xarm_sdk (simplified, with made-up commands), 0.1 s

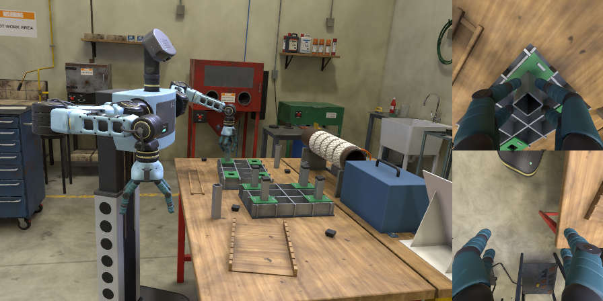R 273 -507 213, 0 0 -100, 91 41 0, 112, tips 19 -64 131, 19 64 131, -19 64 131, -19 -64 131. L 265 533 126, 2 -2 -100, 47 88 -1, 20, tips 19 18 130, 19 -17 131, -19 -18 131, -19 18 131. Base. Camera 669 -1337 619, -21 94 -25, 97 23 6
right.set_servo_cartesian([273.3, -507.2, 213.5, -180.0, 0.0, 114.1])
right.set_gripper_position(850)
right.move_thumb(18.7, -64.5, 130.8)
right.move_index(18.6, 64.2, 131.2)
right.move_middle(-18.6, 63.9, 131.4)
right.move_ring(-18.6, -63.9, 131.1)
left.set_servo_cartesian([264.7, 533.0, 125.9, -179.3, 1.5, 152.1])
left.set_gripper_position(149)
left.move_thumb(18.8, 18.4, 130.3)
left.move_index(18.6, -17.5, 130.7)
left.move_middle(-18.6, -18.4, 130.9)
left.move_ring(-18.6, 18.2, 131.1)
base.move(0.0, 0.0, 0.0)

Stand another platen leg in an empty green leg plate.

right.set_servo_cartesian([273.3, -507.6, 213.4, -180.0, -0.1, 114.1])
right.move_thumb(18.7, -64.8, 130.7)
right.move_index(18.6, 64.8, 131.1)
right.move_middle(-18.6, 63.9, 131.3)
right.move_ring(-18.6, -64.1, 131.1)
left.set_servo_cartesian([266.3, 528.8, 170.6, -179.3, 1.5, 151.6])
left.set_gripper_position(190)
left.move_thumb(18.1, 20.7, 130.6)
left.move_index(18.6, -20.5, 131.2)
left.move_middle(-18.6, -20.7, 130.8)
left.move_ring(-18.6, 20.8, 131.0)
